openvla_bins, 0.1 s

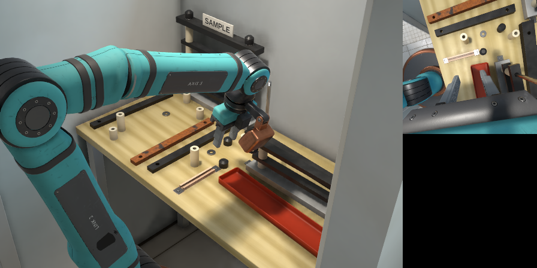R 62 11 1357, -19 69 70, 75 -35 55, 47. Camera 945, 0 -82 -57

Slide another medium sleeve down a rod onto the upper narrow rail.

111 124 136 129 127 128 108
